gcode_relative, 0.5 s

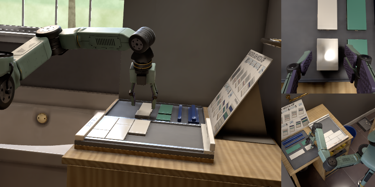R 729 156 66, 18 36 -92, 93 -36 4, 61. Base. Camera 378 -1171 360, 24 95 -19, 97 -23 7

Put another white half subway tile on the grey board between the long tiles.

G91 G1 X1.9 Y5.9 Z-5.1 A-0.1 B-0.3 C0.1 S61.3
